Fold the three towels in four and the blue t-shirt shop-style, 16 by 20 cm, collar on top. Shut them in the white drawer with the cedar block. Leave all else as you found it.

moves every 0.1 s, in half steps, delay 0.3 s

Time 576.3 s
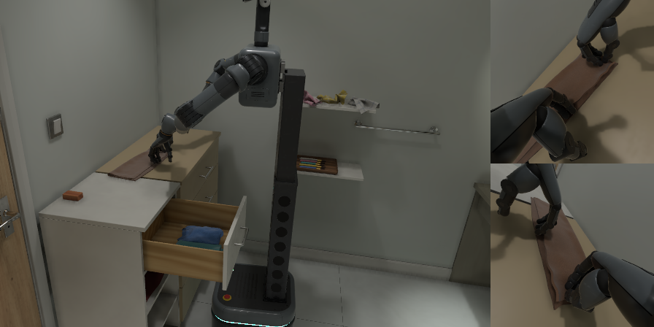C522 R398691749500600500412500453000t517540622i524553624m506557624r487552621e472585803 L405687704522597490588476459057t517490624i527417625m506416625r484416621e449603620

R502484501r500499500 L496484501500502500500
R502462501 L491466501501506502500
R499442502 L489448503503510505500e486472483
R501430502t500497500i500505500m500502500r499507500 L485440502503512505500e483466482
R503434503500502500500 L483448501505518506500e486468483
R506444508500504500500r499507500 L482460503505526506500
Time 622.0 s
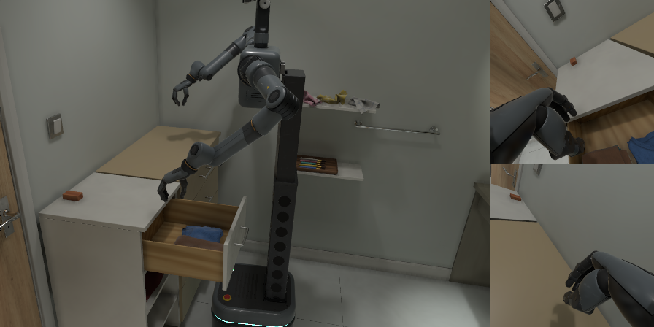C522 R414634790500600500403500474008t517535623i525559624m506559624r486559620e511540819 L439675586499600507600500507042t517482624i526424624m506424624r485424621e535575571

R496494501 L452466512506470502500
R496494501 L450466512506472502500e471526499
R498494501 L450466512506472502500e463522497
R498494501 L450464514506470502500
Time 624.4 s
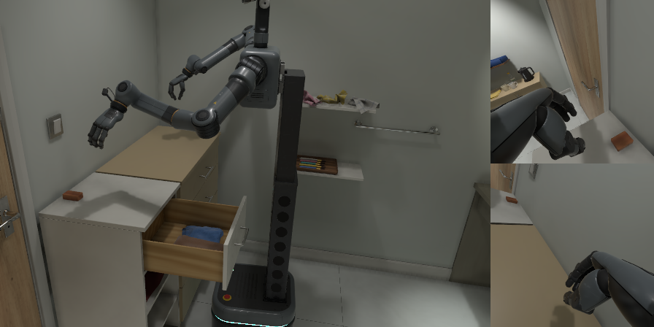C522 R408626791500600500403500474008t517535623i525559624m506559624r486559620e510539819 L364628603468594508522500598042t517482624i526424624m506424624r485424621e467602593

hold
hold
Lt500501500i500499501
Lt500507501i501491502m500495501r500505498
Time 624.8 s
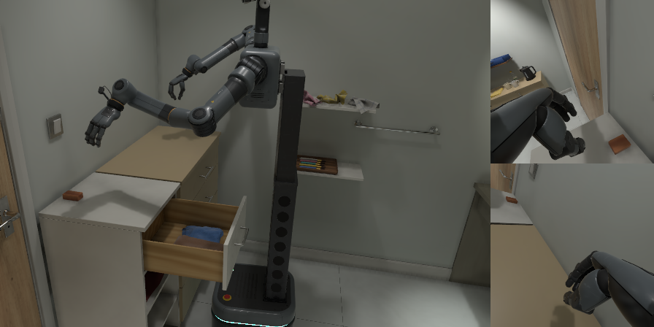C522 R408626791500600500403500474008t517535623i525559624m506559624r486559620e510539819 L361627603467594507519499598042t517482624i526424624m506424624r485424621e464602595

Lt500518501i502481502m500485502r501519488
R500498500 Lt500526499i502478499m500476501r502534466
Lt500523497i502481497m500475499r502528457
Lt500514497i501488497r500514461
hold
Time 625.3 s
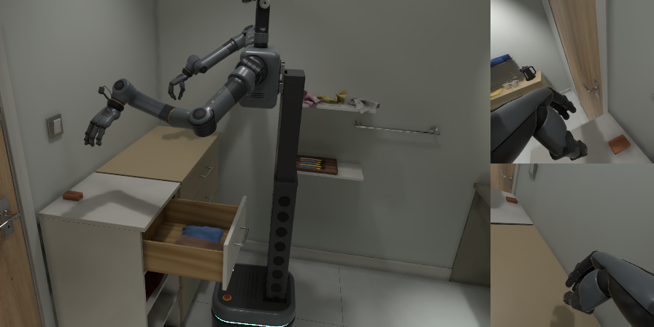C522 R408626791500600500403500474008t517535623i525559624m506559624r486559620e510539819 L360627603467594507519499598057t517490625i527414627m506418626r485432617e465602595

hold
Lr500500497
hold
hold
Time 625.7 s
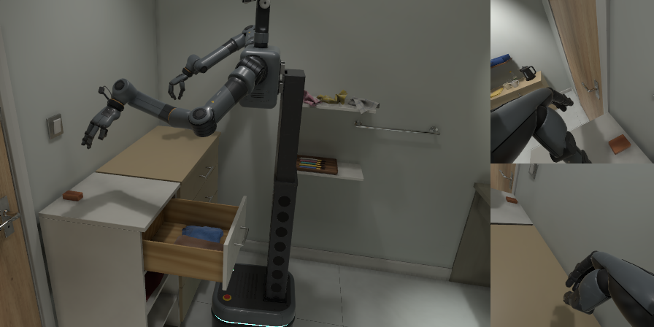C522 R408626791500600500403500474008t517535623i525559624m506559624r486559620e510539819 L361627603467594507519499598096t517512622i529395624m506393625r487460569e465602595

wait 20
R500502500 L500502500
R500510500e500510500 L500510500e500512500
R500522500e502522501 L500522500e500524500
R500532500e502534501 L500534500e500534500
R500542500e500540500 L500542500e502540501
R500550500e496542501 L500550500e502544501
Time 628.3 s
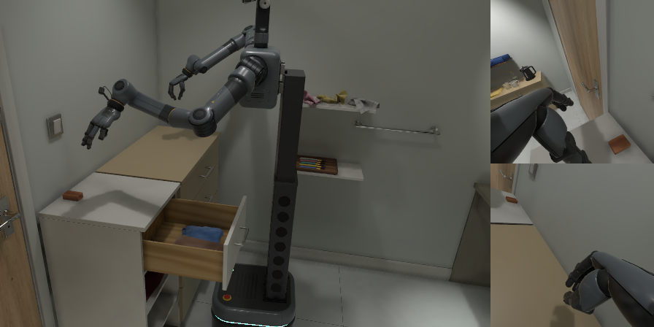C522 R408627791500600500403500474008t517535623i525559624m506559624r486559620e510540819 L361628603467594507519499598096t517513622i529395624m506393625r487460567e465603595

R500550500e496542501 L500548500e502544501
R501542498e500540500 L500542500e500542500
R501542498e500542500 L502542501e500542500
R500540500e502542501 L502540499e500540500
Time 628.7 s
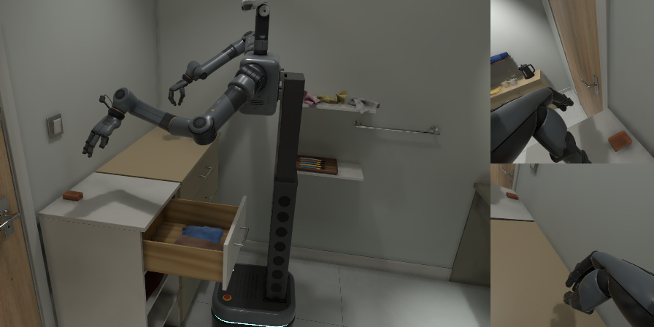C522 R408636792500600500403500474008t517535623i525559624m506559624r486559620e509548819 L361637603467594507519499598096t517513622i529395624m506393625r487460567e465611595

R502540501e500540500 L501540498e500540500
R500540500e500540500 L500540500e500540500
R500538500e500540500 L500540500e500540500
R500536500e502538501 L500536500e500538500
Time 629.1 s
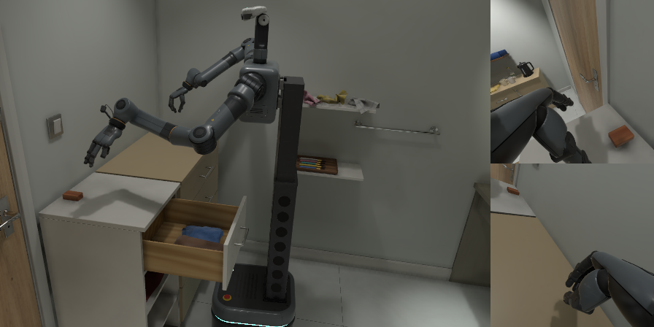C522 R408646791500600500403500474008t517535623i525559624m506559624r486559620e509557819 L361647603467594507519499598096t517513622i529395624m506393625r487460567e465620595

R500538500e500538500 L500536500e500538500
R502542501e500538500 L500540500e500540500
R500538500e500540500 L500540500e500540500
R500536500e502540501 L500538500e500540500
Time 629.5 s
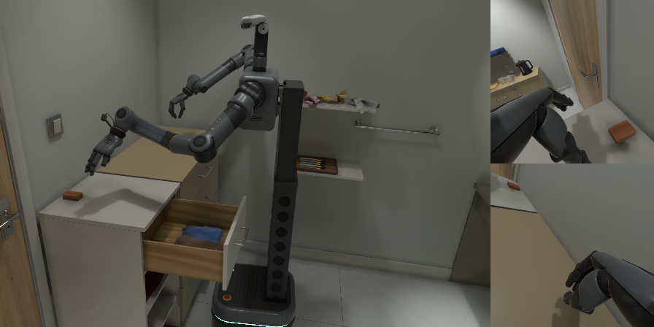C522 R408654791500600500403500474008t517535623i525559624m506559624r486559620e509566819 L361655603467594507519499598096t517513622i529395624m506393625r487460567e465629595

R500538500e502540501 L500538500e500540500
R501540498e500540500 L502538501e500540500
R501540498e500540500 L502540501e500540500
R500536500e502538501 L500536500e498538499
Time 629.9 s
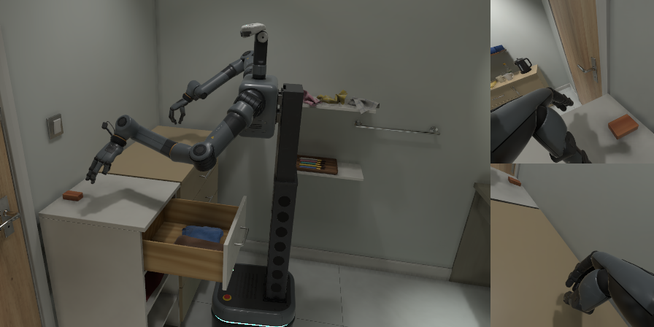C522 R408662791500600500403500474008t517535623i525559624m506559624r486559620e509574819 L361663603467594507519499598096t517513622i529395624m506393625r487460567e465638595

R500530500e504538499 L500530500e498536499
R500518500e506528500 L500518500e498526499
R502508501 Le498512499
hold
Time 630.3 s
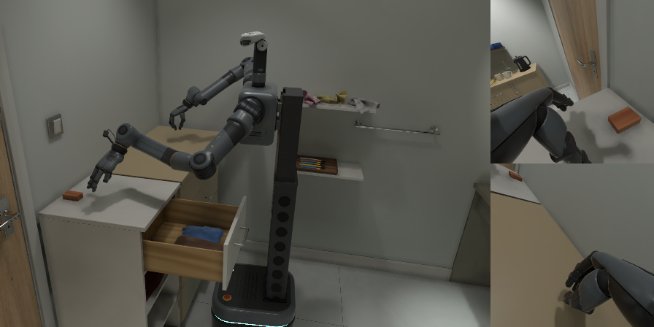C522 R408671791500600500403500474008t517535623i525559624m506559624r486559620e509583819 L361672603467594507519499598096t517513622i529395624m506393625r487460567e465646595

hold
hold
hold
hold
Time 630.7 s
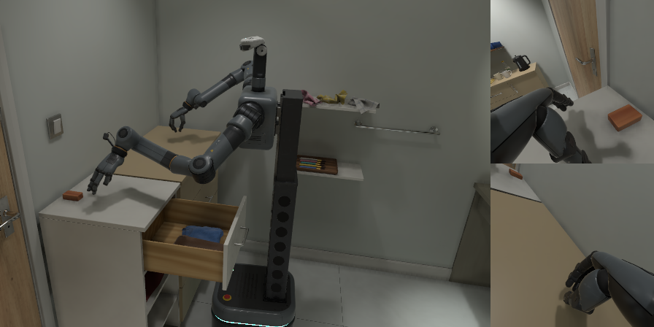C522 R408674791500600500403500474008t517535623i525559624m506559624r486559620e510587819 L361675603467594507519499598096t517513622i529395624m506393625r487460567e465650595

L500502500
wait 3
L489502501t500491502i500503501m500503500
L476504503t500489502i499509501m500509500
L462506507i499511501m500512500
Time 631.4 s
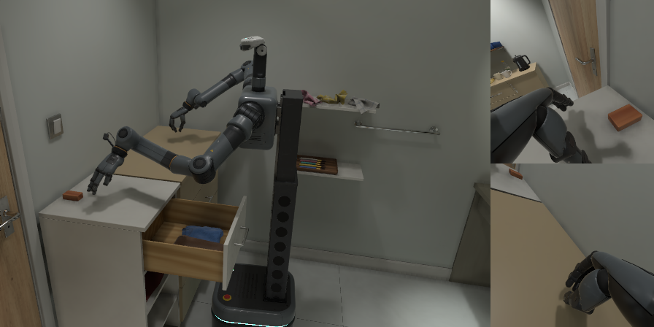C522 R408674791500600500403500474008t517535623i525559624m506559624r486559620e510587819 L361675603467594507519499598096t517513622i529395624m506393625r487460567e465650595

L453508511t500495500i500504500m500505500
L445512510498500501500t500498500i500502500m500505500
L443514510t500496500m500502500
L443516510t500499500i500501500
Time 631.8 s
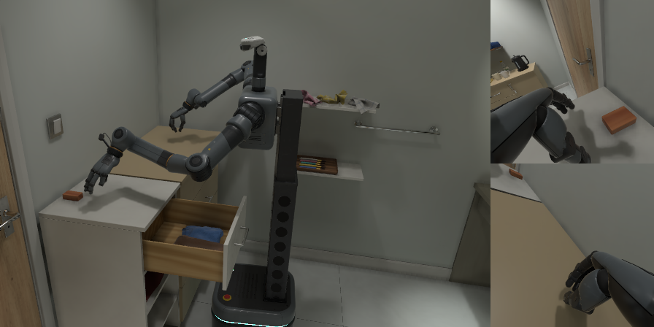C522 R408674791500600500403500474008t517535623i525559624m506559624r486559620e510587819 L356676604467594507519499598084t517503624i528404625m506401625r487460567e461649598

L445516510t500496500m500502500
L451516510t500501500i500501500m500501500
L456516507
L467514506
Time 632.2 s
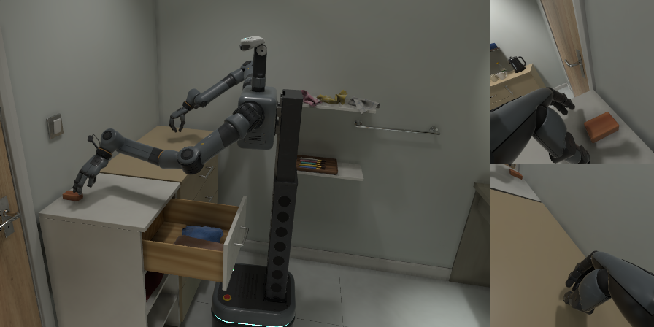C522 R408674791500600500403500474008t517535623i525559624m506559624r486559620e510587819 L342680606467594506519500598078t517499624i528405625m506405625r487460567e452646607

L477510506
hold
hold
hold
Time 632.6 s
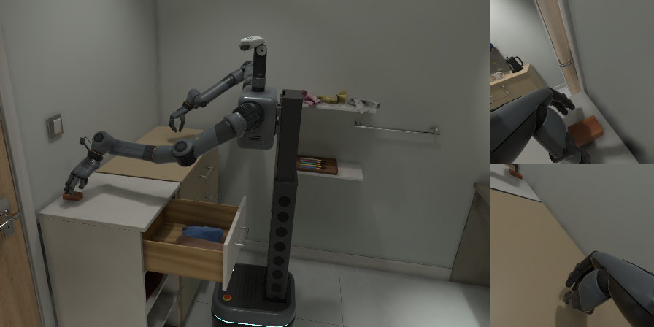C522 R408674791500600500403500474008t517535623i525559624m506559624r486559620e510587819 L333683608467594506519500598078t517500624i528406625m506406625r487460567e444642616

hold
Lt500498500m500503500
L498504499t500496500i500503500m500505500
L498508499t500496500m500505500
L499510502t500496500m500504500
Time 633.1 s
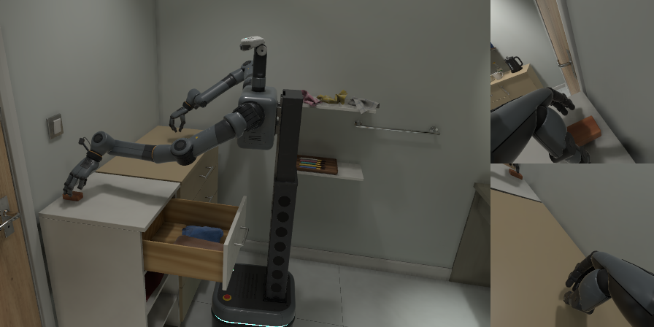C522 R408674791500600500403500474008t517535623i525559624m506559624r486559620e510587819 L332683608467594506519500598078t517500624i528406625m506406625r487460567e443641618

L499510502t500497500i500503500
L498510499
L498510501i500503500
L499512502t500498500i500499500m500502500
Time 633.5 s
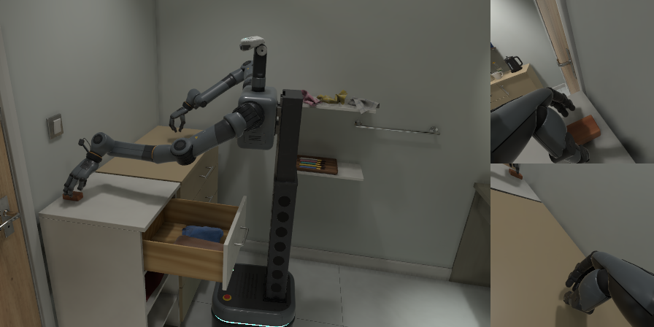C522 R408674791500600500403500474008t517535623i525559624m506559624r486559620e510587819 L332685608467594506519500598070t517496624i528409625m506411625r487460567e443641618

L499512502t500491500i500502500m500505500r500500498
L498510499t500499500i500499500m500501500r500501500
R500500500 L498510501t500492500i500504500m500503500r500500499
L500510500t500504500i500501500m500497500r500500501
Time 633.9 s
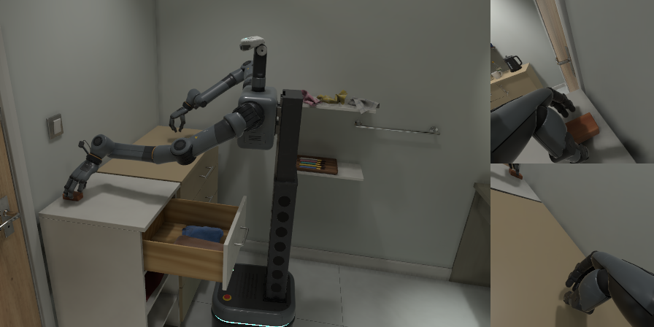C522 R408674791500600500403500474008t517535623i525559624m506559624r486559620e510587819 L332687608467594506519500598066t517494624i527412625m506413625r487460567e443641620

L500508500
L498508499502500501500
hold
hold
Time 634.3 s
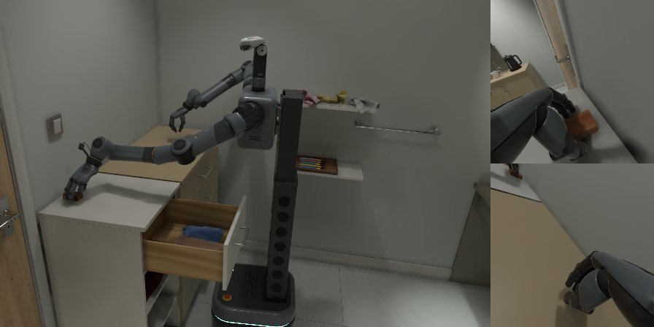C522 R408674791500600500403500474008t517535623i525559624m506559624r486559620e510587819 L331689608467594506519500598057t517488624i527413625m506416625r487460566e443642621

hold
Lt500496500i500503500m500505500
hold
Lt500496500m500505500
Lt500496500i500503500m500505500
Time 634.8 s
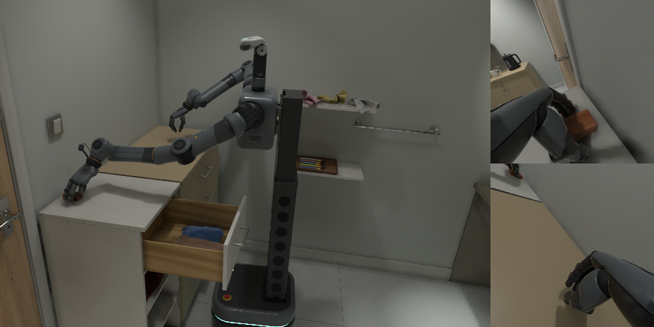C522 R408674791500600500403500474008t517535623i525559624m506559624r486559620e510587819 L331690608466594507519500598064t517493624i527413625m506413625r487460567e443642621

Lt500496500i500503500m500505500
Li500503500m500505500
Lt500496500i500504500m500505500
Li500505500m500505500
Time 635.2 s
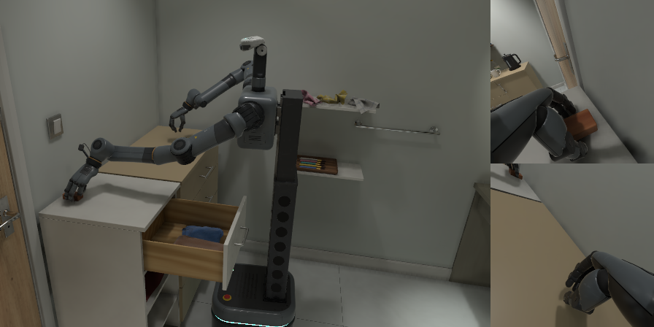C522 R408674791500600500403500474008t517535623i525559624m506559624r486559620e510587819 L331690608466594507519500598055t517489624i527416625m506419625r487460567e443642621

Lt500496500i500505500m500505500
Lt500496500i499506500m500505500
Lt500496500i499506500m500505500
Lt499500500i499507500m500501500
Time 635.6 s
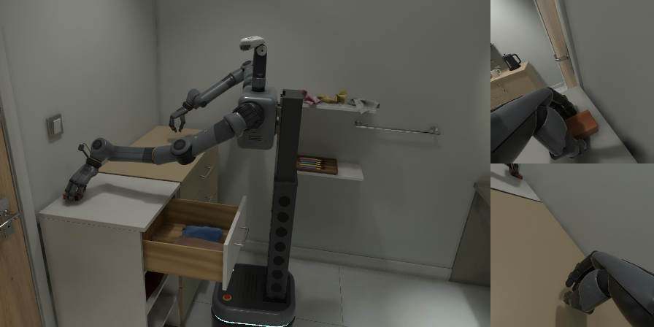C522 R408674791500600500403500474008t517535623i525559624m506559624r486559620e510587819 L331690608466594507519500598045t517484624i526421625m506425625r487460567e443642621

Li499507500
Lt500498499i500502499m500502499
Lt501490499i500503499m500505499r500500499
Lt502484497i500505498m500507498r500500497
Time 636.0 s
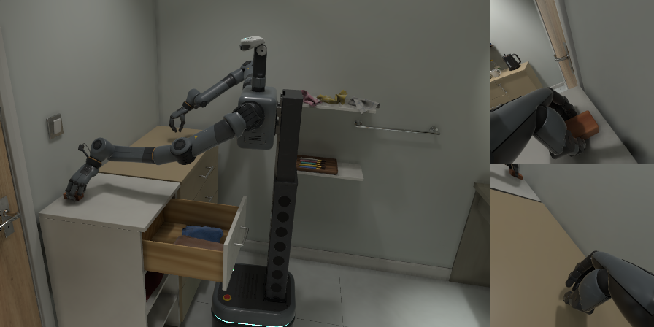C522 R408674791500600500403500474008t517535623i525559624m506559624r486559620e510587819 L331690608466594507519500598038t517483624i526429625m506429625r487460567e443642621

Lt502481496i499508498m500508497
Lt501483497r500500497
Li499509498m500509497r500500497
Lr500500497
